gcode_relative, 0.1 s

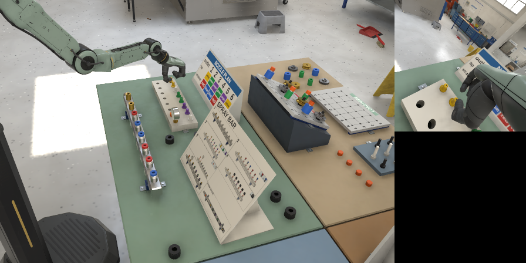R 784 -39 66, 6 -1 -100, 99 -13 6, 11, tips 22 35 128, 23 78 131, 8 52 90, -13 48 80. Base. Camera -339 -1176 977, 60 52 -61, 67 -74 3

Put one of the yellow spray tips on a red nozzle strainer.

G91 G1 X-0.1 Y-0.3 Z-2.6 A0.0 B0.0 C0.0 S11.9
